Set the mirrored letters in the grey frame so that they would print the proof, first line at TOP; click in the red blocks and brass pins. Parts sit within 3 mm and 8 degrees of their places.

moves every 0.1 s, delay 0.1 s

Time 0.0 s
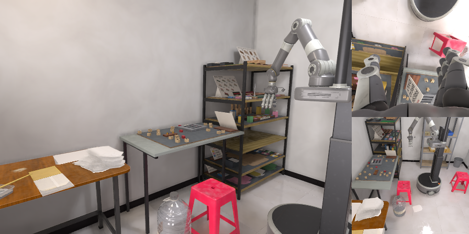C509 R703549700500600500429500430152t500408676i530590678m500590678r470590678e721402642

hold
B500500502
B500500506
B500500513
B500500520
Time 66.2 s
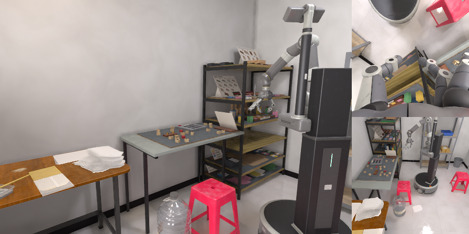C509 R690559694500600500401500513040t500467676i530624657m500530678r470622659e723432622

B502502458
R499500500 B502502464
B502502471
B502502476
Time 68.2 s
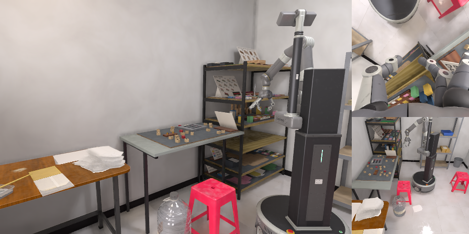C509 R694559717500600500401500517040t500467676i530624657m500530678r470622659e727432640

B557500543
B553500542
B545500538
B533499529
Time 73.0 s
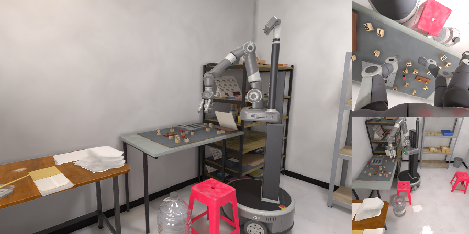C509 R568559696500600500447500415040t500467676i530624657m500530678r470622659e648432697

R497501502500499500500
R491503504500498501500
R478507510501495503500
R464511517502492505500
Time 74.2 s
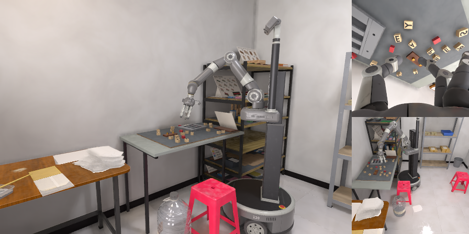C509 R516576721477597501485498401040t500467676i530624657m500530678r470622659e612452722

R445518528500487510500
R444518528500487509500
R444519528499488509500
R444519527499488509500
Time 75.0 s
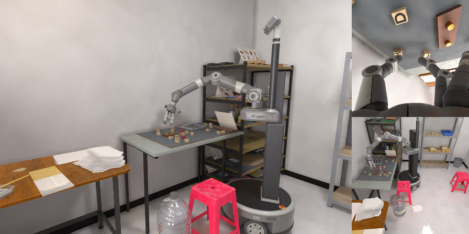C509 R471592742459590486521495402040t500467676i530624657m500530678r470622659e592490743

R467512516499493506500
R474513512499494504500
R481514510499496503500
R490509505
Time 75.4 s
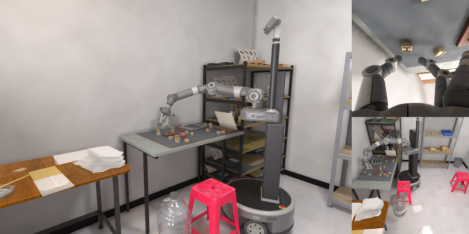C509 R458598749456587480531494405040t500467676i530624657m500530678r470622659e584513742

R497505501500500502500
hold
hold
R499499500
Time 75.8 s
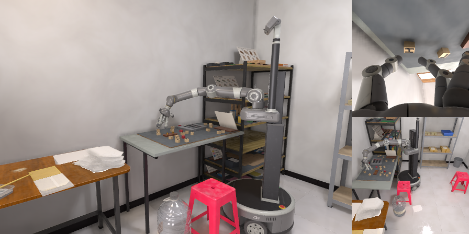C509 R457600750454586479532494405040t500467676i530624657m500530678r470622659e582519740

hold
R500501500
R500507501
R499513501
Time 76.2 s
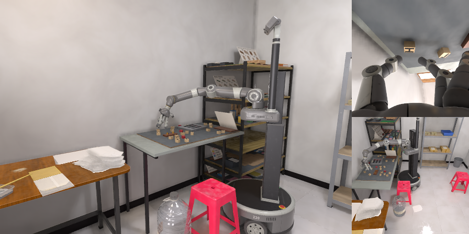C509 R457601750454586479532495405040t500467676i530624657m500530678r470622659e582519740

R499517500500499500500
R500517501
R500512501
R500507500
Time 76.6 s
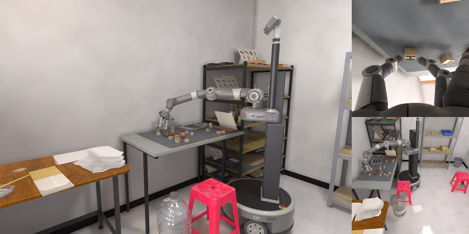C509 R457608750454586479533494406040t500467676i530624657m500530678r470622659e581525739

R500503499
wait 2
Rr500503497
Rt500504500m500496500
hold
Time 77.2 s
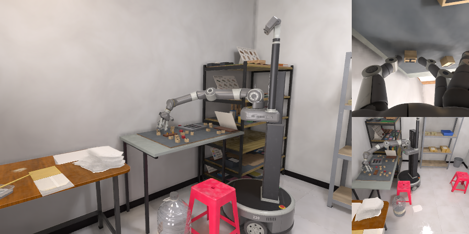C509 R456609750454586479533495406040t500467676i530624657m500530678r470622659e581526739

Rt500504500m500496500r500503497
Rt500504500m500496500
Rt500504500m500496500
Rt500504500m500496500
Rt500501500i500499501m500497499r500503497
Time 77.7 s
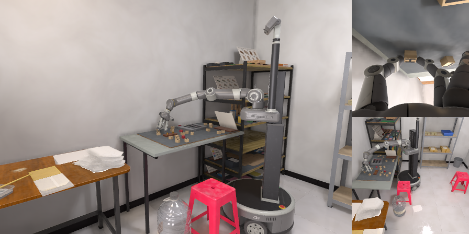C509 R456609750454586479533495406030t500472676i530624657m500525678r470621660e581526739

Rt500502499i500495504m500496498r500499500
R500497500t500503499i500494505m500494498r500498502
R500493500t500504499i500493506m500495499r500498501
R503487502500504500500i500492506r500499500
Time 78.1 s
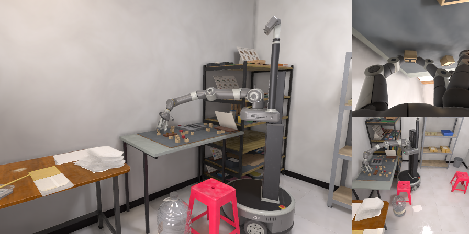C509 R456608750454586479533495406028t500473676i530619662m500524678r470616664e581525739

R509482504500510500500
R513478505500513500500i500497502
R515479505500516500500i500497502r500504497
R519486506500521499500e512448495
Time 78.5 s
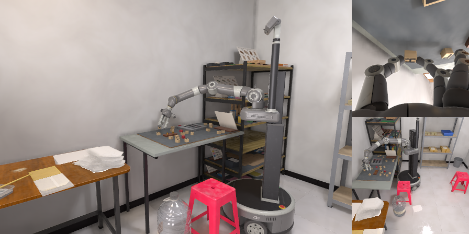C509 R460600752451586487517495402028t500473676i530613666m500525678r470611668e586511744

R524490509500526499500e507444479
R526491511500529499500i500497501e504448468
R527493511500531499500
R528495512500532499500
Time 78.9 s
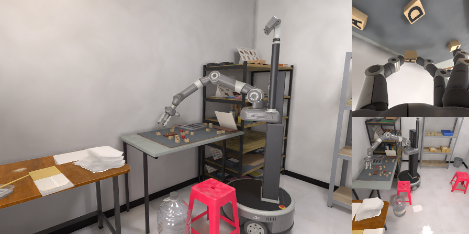C509 R471596756450586507477494403028t500473676i530609669m500525678r470612667e589488737

R528496512501533500500
R528497512501535499500
R528497511501536499500
R531498513501539499500
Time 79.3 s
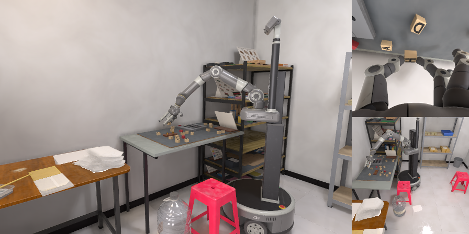C509 R486594763462586533427494432028t500473676i530608668m500525678r470613667e586475710

R533498515501543499500
R534499515501545499500
R534501515501546499500
R534503517500545498500
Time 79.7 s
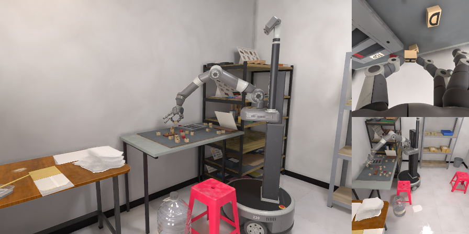C509 R500593770486586549401493485028t500473676i530608668m500525678r470613667e582478696

R535504518500545498500
R533506517500542499500
R529508515500538499500
R523510512500530498500
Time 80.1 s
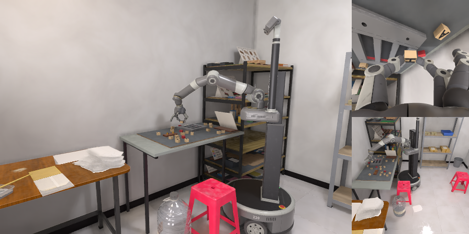C509 R517594779522586545416493555028t500473676i530608668m500525678r470613667e575492697

R516512509500521498500
R509510504500511499500
R504507502500504500500
hold
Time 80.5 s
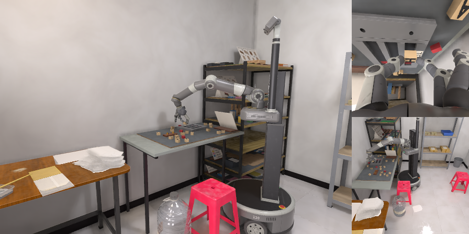C509 R522598782532586539429494570028t500473676i530608668m500525678r470613667e573499701

R500501500
hold
hold
R499501501
R499502502499499500500
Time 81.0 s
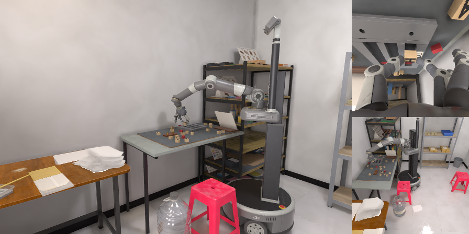C509 R522599782532586539429494571028t500473676i530608668m500525678r470613667e573499702

R499505501
R498508499500500500500
R498511498
R499512499
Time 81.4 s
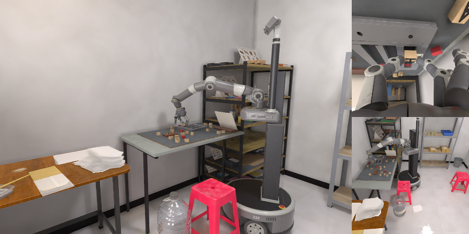C509 R521602782532586539429495570028t500473676i530608668m500525678r470613667e572502703

R500509500
R500506500
R500503500
R500501500
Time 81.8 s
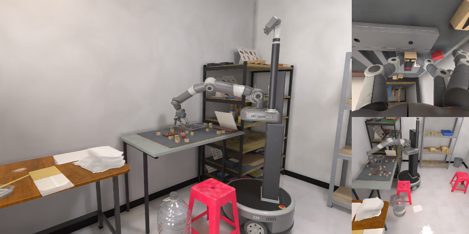C509 R521605782532586539429495570028t500473676i530608668m500525678r470613667e572504703

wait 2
Rt500501500m500497500r500502499
Rt500499500m500499500r500501500
Rt500498500m500501500
Rt500497500m500503499
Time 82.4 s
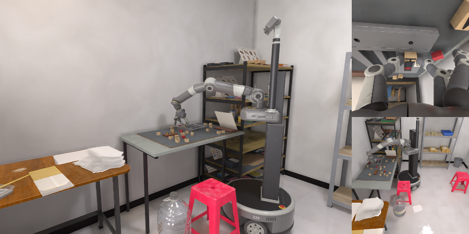C509 R521605782532586539429495570029t500473676i530608668m500525678r470614666e572504703

Rt500496500m500503499
hold
Rt500496500
Rt500496501
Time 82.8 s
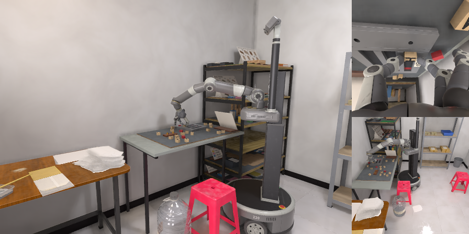C509 R521605782532586539429495570034t500471675i530608668m500528678r470612668e572504703

R500498500t500496501
R500495500
R501488492499494501500t500499500i500504498m500501500r500504497
R501481476498485502500i500509494r500507494
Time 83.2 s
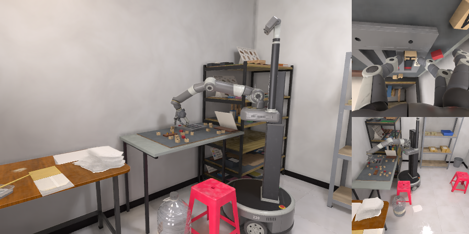C509 R521604781532586539428495569038t500468676i530609668m500529678r470612668e572503703

R501480461497477503500t500501500i500510493r500506495
R502487451495470503500i500510493r500505496
R503493446494466502500i500508494r500506495
R503495443493464502500r500505496
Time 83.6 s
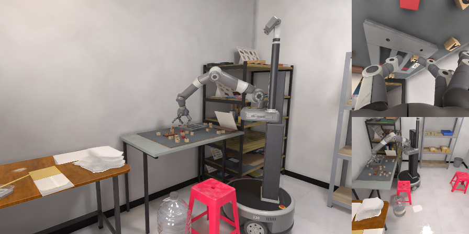C509 R521597763511590542407494537038t500468676i530621660m500529678r470615665e580482690

R503497440492462501500i500502498r500505496
R502498440492461500500r500505496
R501498440492462499500i500503497r500505496
R501498441492462497500r500505495
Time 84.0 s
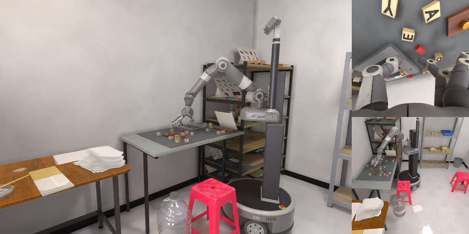C509 R521596733486595529404494472038t500468676i530622659m500529678r470620661e596460687

R500499441492461496500i500504497r500504496
R499500441492461495500i500504496r500504496
R499500441493462494500i500502498r500503497
R498501441494462493500
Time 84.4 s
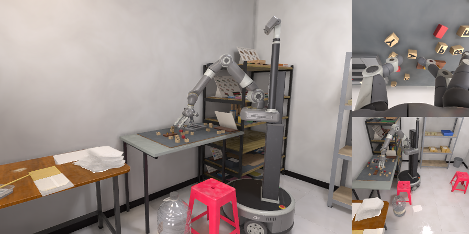C509 R521595709481597511432495427038t500468676i530625657m500529678r470620661e601455694

R497501441495461493500
R497502442496461492500r500503497
R497503443497463492500r500503497
R497504446498466492500r500506495
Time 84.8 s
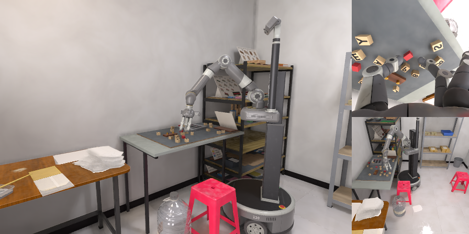C509 R520596682490599496485495401038t500468676i530625657m500529678r470618663e598458699

R497505453499471493500r500507494
R498507465500478495500r500508493
R499508478500486497500r500503497
R500506490500494499500
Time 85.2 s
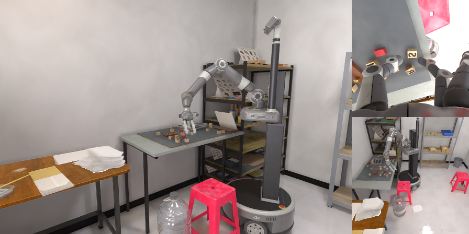C509 R520598663501600494524494403038t500469676i530625657m500529678r470625657e590466696

R500504498
hold
hold
R500500500
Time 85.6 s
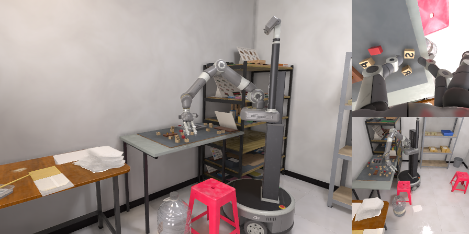C509 R520600662502600494527494404038t500469676i530625657m500529678r470624657e589468695

hold
R500502500t500498500m500501500
R500508501
R500513501t500499500
R499516500500499500500
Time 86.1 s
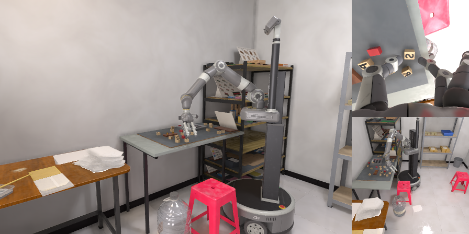C509 R520602662502600494527494404040t500467676i530625657m500530678r470625657e588469695

R499516500
R500512500
R500507500
R500502500
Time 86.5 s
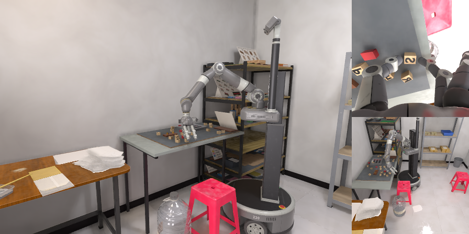C509 R519608662502600494528494404040t500467676i530625657m500530678r470625657e585473695

hold
hold
Rt500505500m500496500
hold
Rt500505500m500496500
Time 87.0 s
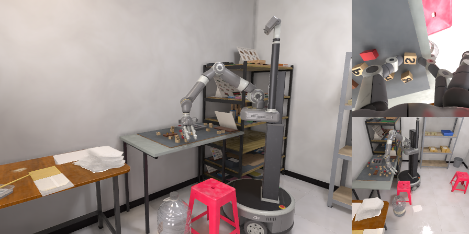C509 R519609662502600494528494404036t500469676i530625657m500529678r470625657e585473695

Rt500505500m500496500
Rm500496500
Rt500502499i500498501m500497499r500498501
R500499500t500502499i500494505m500496499r500493506
R500495501t500504499i500493506m500495499r500493506
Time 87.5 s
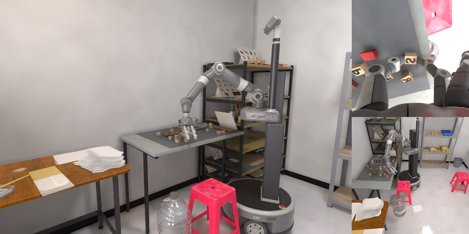C509 R519609662502600494528494404029t500473676i530623658m500525678r470623658e585473695

R500488505500503500500i500494505r500494505
R501478516500510500500i500492506r500492506
R502472531500519500500t500503499i500493505r500493505
R504476549500529500500i500494504r500494504
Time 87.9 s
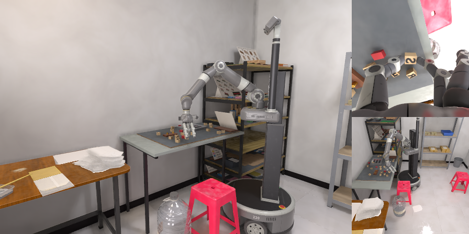C509 R520602667501600494517494402028t500474676i530615665m500525678r470614665e588469696

R504484561500536500500
R504490565499539499500e515487515
R504493564500539499500e512490513
R504495565501539499500i500498501r500499501e509493514
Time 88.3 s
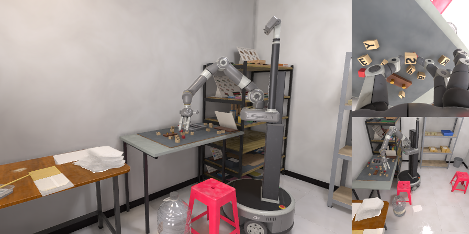C509 R521595693498600494462493408028t500474676i530610668m500525678r470610668e596461703

R504496566500540500500e507496514
R503498566500540500500
R504498566501539500500
R504498566501539500500
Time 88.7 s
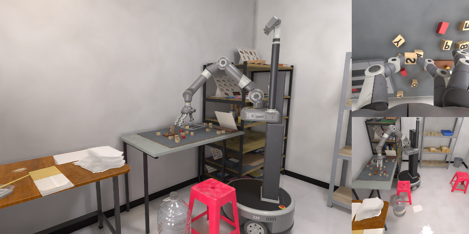C509 R523593723495600496415494447028t500474676i530608669m500525678r470609669e599459710

R504499566501539500500
R503500566500540500500
R504502564500540500500
R504502565501539500500
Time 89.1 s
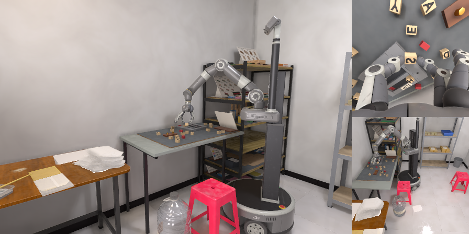C509 R525593752494600500400494506028t500474676i530608669m500525678r470609669e598462716

R504503563501538500500
R503504557501535500500
R502506550501530500500
R501508536501522501500
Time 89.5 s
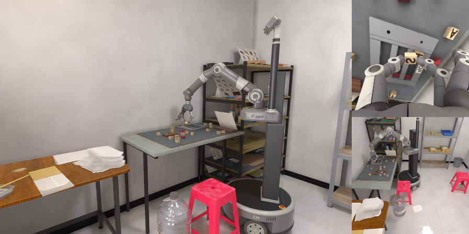C509 R527595779496600503420495559028t500474676i530608669m500525678r470609669e594470723

R501509523501514501500
R501507511
R501504503500501500500
hold
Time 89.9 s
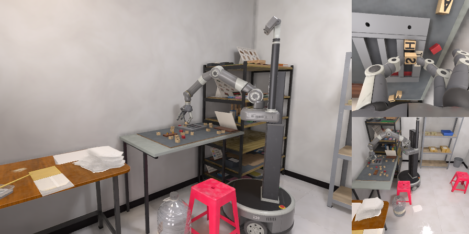C509 R527598788496600504432494573028t500474676i530608669m500525678r470609669e591476728

hold
R500505498501500501500
R500510498
R500512498500501500500
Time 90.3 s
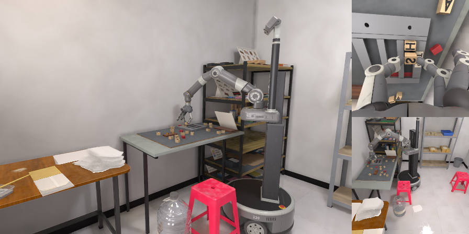C509 R527600787495600505432493573028t500474676i530608669m500525678r470609669e591477728

R500512499
R499510499
R498507498
hold
